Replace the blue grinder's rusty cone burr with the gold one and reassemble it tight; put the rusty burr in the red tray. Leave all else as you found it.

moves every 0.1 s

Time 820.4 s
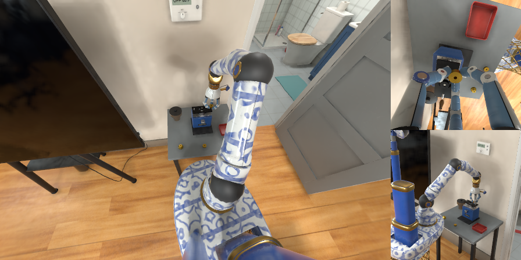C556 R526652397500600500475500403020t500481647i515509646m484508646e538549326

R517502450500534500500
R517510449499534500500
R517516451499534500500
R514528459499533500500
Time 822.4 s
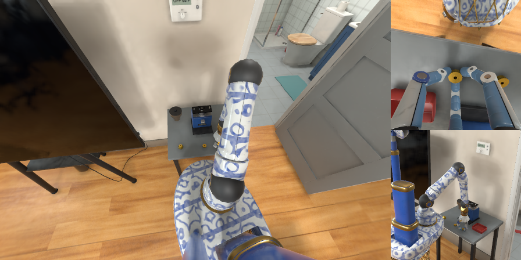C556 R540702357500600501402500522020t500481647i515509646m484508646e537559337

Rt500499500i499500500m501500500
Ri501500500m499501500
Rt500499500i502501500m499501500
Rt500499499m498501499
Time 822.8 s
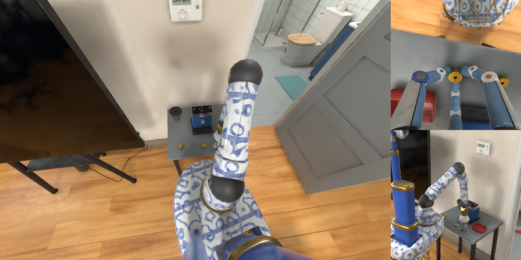C556 R540702357500600501402500522025t500479647i517511647m482509646e537560337

Rt500498500i502501500m498501500
Rt500492499i508504499m493504500
Rt500492500i509504500m493505501
hold
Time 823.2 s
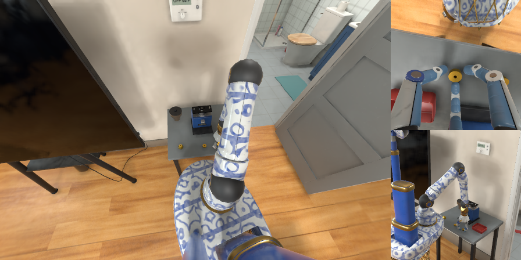C556 R540702357500600501402500522039t500472646i524514647m476513646e537560337

hold
Rt500499500i501501500
Rm499501500
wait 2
R500493500
R500487500500501500500t500497500i502501500m498501500
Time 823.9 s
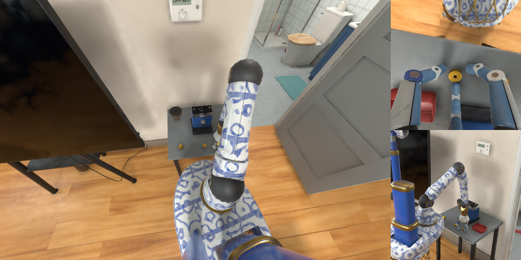C556 R540701356500600500402500522044t500470647i526515647m474515647e537559336

R500481500500503500500t500492500i507504500m493504500
R499477501499506500500t500487500i512507500m488507500
R497467505499511500500t500483500i515509500m485509500
R494458511500516500500t500482500i516509500m484509500
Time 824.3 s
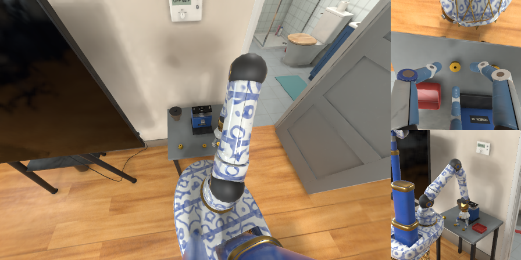C556 R540690357500600500405500531068t500458647i536521647m464521647e534551329

R490452516500520500500
R488450519500522500500
R487450521500522500500e478482473
R487451523499522500500
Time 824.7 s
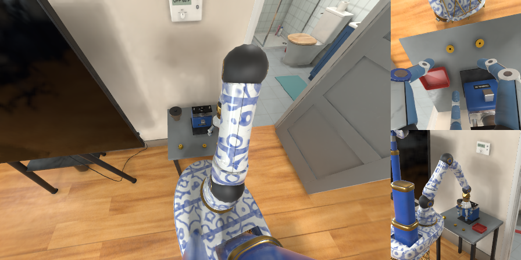C556 R535670365500600501418500558092t500445647i547527647m453527647e526541316

R483456528499523500500
R480463534500523500500
R476475541500522500500
R473484546500522500500
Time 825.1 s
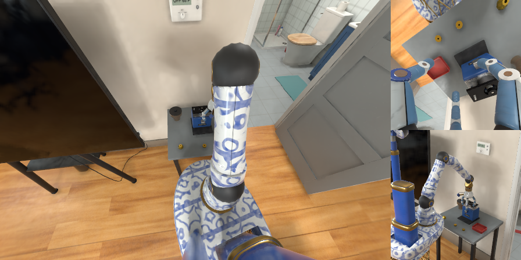C556 R527654379500600501441500581093t500445647i547527647m453527647e519540315

R472491549500522500500
R472494549500522500500
R474497546501522500500
R476501541501520501500
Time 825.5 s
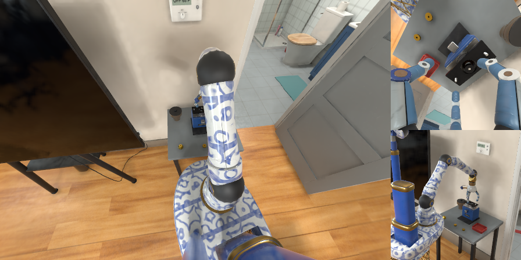C556 R517651396501600499467501594093t500445647i547527647m453527647e512550326

R484507527501516501500
R492511514501511500500
R497508505501505500500
hold
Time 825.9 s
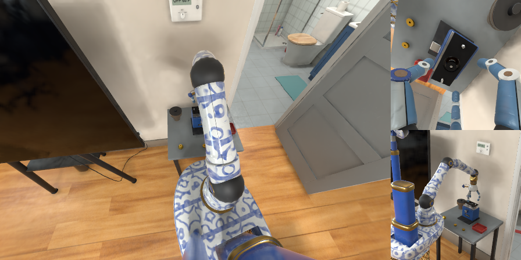C556 R510654406500600500487500599093t500445647i547527647m453527647e509556332

R500501500
hold
hold
R500500500500501500500
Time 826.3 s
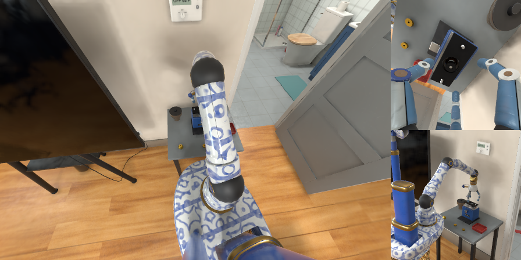C556 R510654406500600500487500599093t500445647i547527647m453527647e509556332

hold
hold
R500506500
R500513500
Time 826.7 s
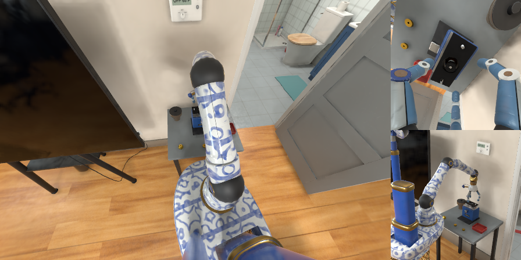C556 R510655406500600500488500599093t500445647i547527647m453527647e509556333

R500517500
R500516500501499500500
R500513500
R500510500
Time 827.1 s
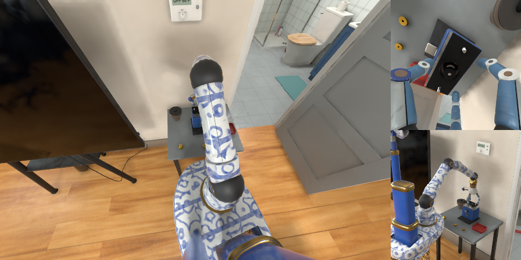C556 R510662406500600501487499599093t500445647i547527647m453527647e508559334

hold
hold
R500500499
Rt500505500i496498500m504498500
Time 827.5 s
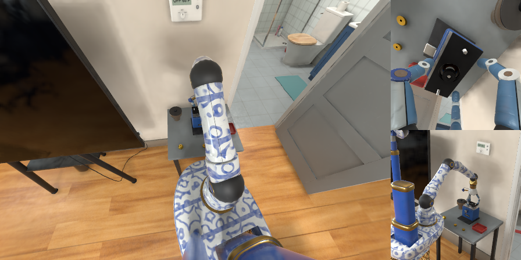C556 R510663406500600501487499599093t500445647i547527647m453527647e508559335

hold
Rt500505500i496498500m504498500
Rt500505500i496498500m504498500
Rt500505500i496498500m504498500
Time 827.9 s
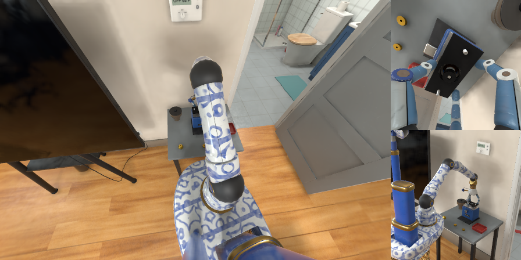C556 R510663406500600501487499599082t500451647i542525647m457524647e508559335

Rt500499500i496497500m504498500
Rt500498500i496497500m504498500
Ri496497500m504497500
Ri496497500m504497500
Ri496497500m504497500
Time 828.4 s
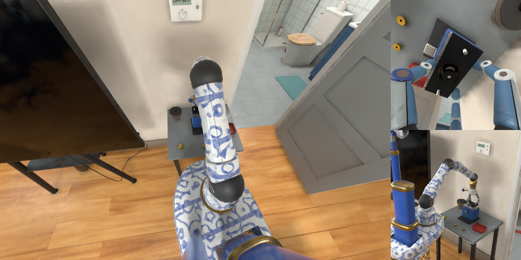C556 R510663406500600501487499599076t500449647i538522647m462522647e508559335

Ri501500500m505497500
Rt500501500i499499500m501499500
Rt500505500i494496499m505497499
Rt500509499i489493497m508495497
Rt500511499i488492497m510493497
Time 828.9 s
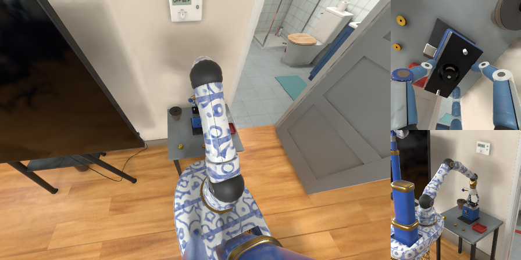C556 R510663406500600501487499599068t500451647i533521646m467521646e508559335

Ri492493498
Rt500513498i493492498m507492498
hold
Rt500511499i495491499m505492499
hold
Rm504491499
R500496500i496490498
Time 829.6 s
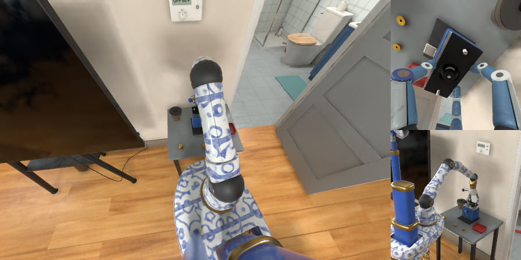C556 R510663406500600501487499599066t500451647i531520646m469520646e508559335

R500492500
R501487500
R501484499
R501482497i497490498m503491498
